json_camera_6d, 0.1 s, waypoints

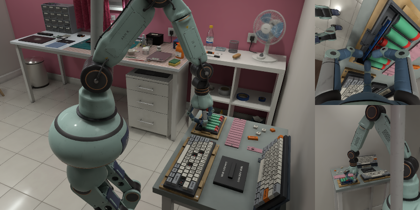R 199 81 1163, 9 89 46, 90 12 -41, 23, tips 0 -20 132, 17 10 133, -17 10 132. Base. Camera 675, 0 -87 -50
{"arm": {"position": [0.199, 0.081, 1.163], "rotation": [0.422, -0.448, 0.788, 0.903, 0.123, -0.413], "gripper": 0.023, "thumb": [0.000, -0.020, 0.132], "index": [0.017, 0.010, 0.133], "middle": [-0.017, 0.010, 0.132]}, "base": [0.000, 0.000, 0.000]}

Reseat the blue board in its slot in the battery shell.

{"arm": {"position": [0.199, 0.076, 1.161], "rotation": [0.421, -0.448, 0.788, 0.903, 0.123, -0.412], "gripper": 0.023, "thumb": [0.000, -0.020, 0.133], "index": [0.017, 0.011, 0.132], "middle": [-0.017, 0.010, 0.132]}, "base": [0.000, 0.000, 0.000]}
